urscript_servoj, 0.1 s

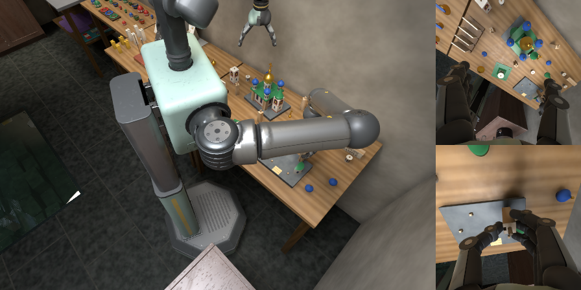R joints 94 21 -120 98 -66 -4 -126, 506 -132 911, 4 -10 -99, 36 -93 10, 17, tips 0 -17 144, 23 11 145, 0 18 147, -23 11 145. L joints 150 46 -137 117 -75 34 -64, 455 299 1222, 0 0 -100, 84 -54 0, 126, tips 0 76 145, 23 -74 147, 0 -74 147, -23 -74 147. Torso joints 836. Base. Camera -33 -574 1865, 16 54 -82, 93 -36 -5
servoj([1.6389, 0.3655, -2.0993, 1.7058, -1.1445, -0.0665, -2.1916]) # right
rq_move(220) # right
set_thumb([0.000, -0.017, 0.144]) # right
set_index([0.023, 0.011, 0.145]) # right
set_middle([0.000, 0.018, 0.147]) # right
set_ring([-0.023, 0.011, 0.145]) # right
servoj([2.6243, 0.8093, -2.3843, 2.0476, -1.3154, 0.6004, -1.1203]) # left
rq_move(0) # left
set_thumb([0.000, 0.076, 0.145]) # left
set_index([0.023, -0.074, 0.147]) # left
set_middle([0.000, -0.074, 0.147]) # left
set_ring([-0.023, -0.074, 0.147]) # left
set_torso([0.836])
set_base([0.000, 0.000, 0.0000])

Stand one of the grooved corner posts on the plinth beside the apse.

servoj([1.6259, 0.3646, -2.1037, 1.6986, -1.1351, -0.0757, -2.1948]) # right
rq_move(250) # right
set_thumb([0.000, -0.011, 0.143]) # right
set_middle([0.000, 0.008, 0.144]) # right
set_base([0.000, 0.000, -0.0002])
